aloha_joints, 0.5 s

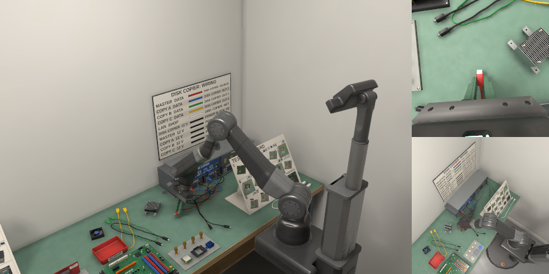R joints -23 55 77 27 43 -84, 585 231 42, 1 34 -94, 100 -4 0, 15. Torso joints 536. Base. Camera -664 1061 1189, 69 -57 -44, -65 -76 -4
[-0.396, 0.961, 1.341, 0.472, 0.743, -1.473, 0.13, 0.536, 0.000, 0.000, 0.000]

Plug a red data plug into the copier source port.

[-0.318, 0.838, 1.444, 0.368, 0.632, -0.970, 0.00, 0.536, 0.000, 0.000, 0.000]
